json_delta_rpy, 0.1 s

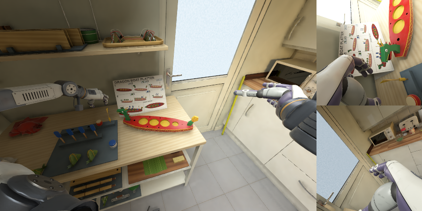R 539 -113 488, 71 63 -33, 67 -75 1, 96, tips 15 -12 123, 21 106 124, 4 106 125, -13 107 122, -28 104 102. L 503 604 237, 24 39 -89, -85 53 0, 56, tips 15 -11 124, 24 -82 126, 6 -82 125, -10 -40 66, -21 -39 59. Base. Head 24 38. Camera 129 33 672, 72 32 -62, 40 -91 0

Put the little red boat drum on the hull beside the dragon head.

{"left": {"position": {"x": -4.4, "y": 12.2, "z": -18.6}, "rotation": {"roll": 1.1, "pitch": -0.9, "yaw": -0.6}, "grip": 0.57}}
